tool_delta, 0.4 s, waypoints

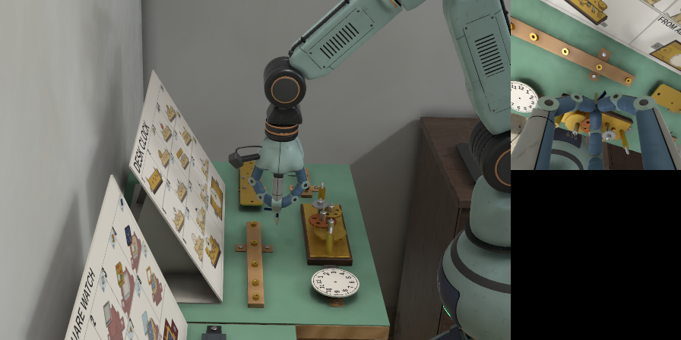R 71 800 1381, 0 100 -1, 7 1 100, 6, tips 0 -10 133, 10 5 133, -10 6 133. Base. Camera 1687, 2 46 89, 100 -4 0

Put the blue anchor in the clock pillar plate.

R476582499499500455494t500504497i493497495m506497495 B501499500
